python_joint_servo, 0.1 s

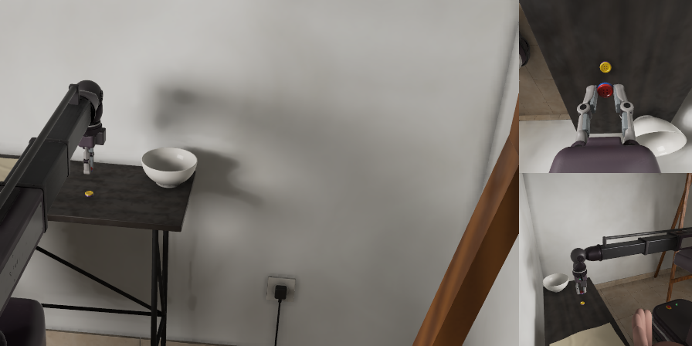R joints -91 193 225 0 -90 91, 36 897 82, 0 0 -100, 0 100 0, 21. Torso joints 498. Camera 495 -982 1049, -1 89 -45, 100 5 7
arm.servo_j([-1.587, 0.193, 0.225, -0.001, -1.573, 1.587])
arm.gripper.move(0.021)
torso.move(0.498)

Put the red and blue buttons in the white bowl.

arm.gripper.move(0.015)
torso.move(0.514)
